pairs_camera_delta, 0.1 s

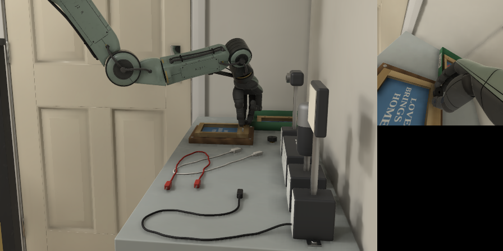R 185 -19 1567, 1 98 22, 44 -20 88, 23, tips 20 34 149, 31 76 150, 8 77 150, -14 49 80. Base. Camera 373, -1 -98 -22

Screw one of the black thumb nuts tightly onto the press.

position x=+0 y=+0 z=+0 rotation rx=+0.0 ry=+0.5 rz=+0.1 grip=-19 thumb thumb_x=+4 thumb_y=+37 thumb_z=-15 index index_x=-3 index_y=-16 index_z=-6 middle middle_x=-1 middle_y=-15 middle_z=-7 ring ring_x=+0 ring_y=+0 ring_z=-4 | base forward=+0 left=+0 turn_left=+0.0
